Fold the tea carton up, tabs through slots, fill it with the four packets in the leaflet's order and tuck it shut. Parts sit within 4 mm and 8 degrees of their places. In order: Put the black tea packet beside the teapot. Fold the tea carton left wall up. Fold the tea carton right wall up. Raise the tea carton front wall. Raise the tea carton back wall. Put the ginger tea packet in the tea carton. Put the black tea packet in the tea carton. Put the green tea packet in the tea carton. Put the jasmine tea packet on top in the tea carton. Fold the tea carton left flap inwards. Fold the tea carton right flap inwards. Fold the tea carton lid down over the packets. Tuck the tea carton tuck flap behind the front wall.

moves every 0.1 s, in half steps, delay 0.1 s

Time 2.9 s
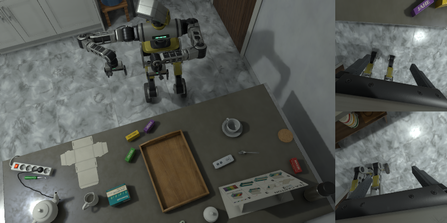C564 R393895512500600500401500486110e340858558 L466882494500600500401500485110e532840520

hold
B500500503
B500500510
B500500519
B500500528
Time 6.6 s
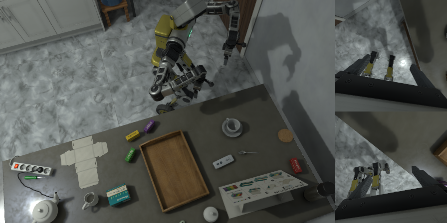C564 R537895480500600500467500406110e468858456 L587882537500600500467500406110e591840608

B566501524
R500500500 B568502524
B569502524
B568501523
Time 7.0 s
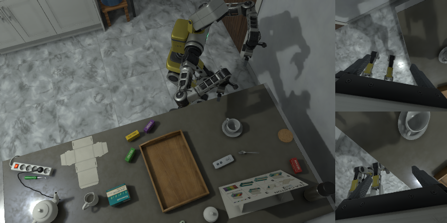C564 R573895475500600500474500403110e505858445 L618882535500600500474500403110e617840606

B566501523
B563501522
B560501521
B555501519
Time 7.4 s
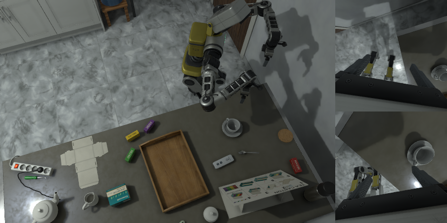C564 R608895472500600500481500402110e543858437 L649882535500600500481500402110e643840606

B549501517
B542501515
B535501512
B527500509
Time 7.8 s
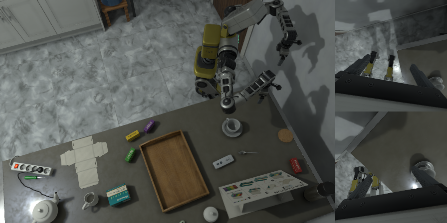C564 R636895471500600500486500401110e577858433 L673883536500600500486500401110e667840607

B518500506
B510500504
hold
hold
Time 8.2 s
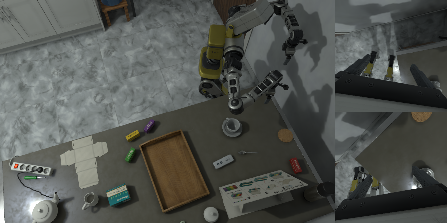C564 R642895471500600500488500401110e584858432 L679882537500600500488500401110e671840608

hold
hold
hold
hold
R502500503502502499500
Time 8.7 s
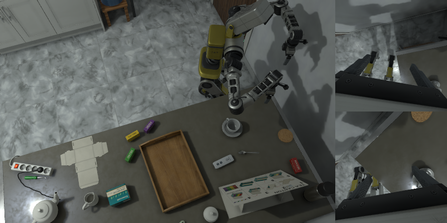C564 R642895471500600500488500401110e584858432 L678882537500600500488500401110e671840608

R507502508506508499500
R512502512512512497500
R515502517517518497500
R520502523521524497500
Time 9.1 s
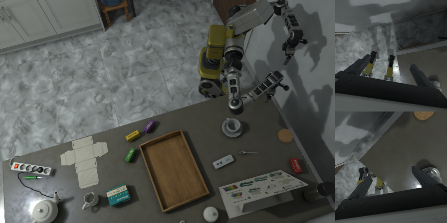C564 R644896474502600508479508403110e584858432 L679882537500600500488500401110e671840608

R528500528526530496500
R534496531531536498500
R540492532538542498500
R546488531543550498500
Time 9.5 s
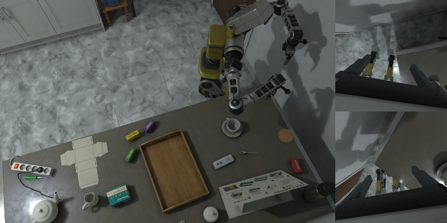C564 R651895481509595530454531417110e584859432 L679882537500600500488500401110e671840608

R554482528547556500500
R564476522550560503500
R573470513555566507500
R580462501561572508500
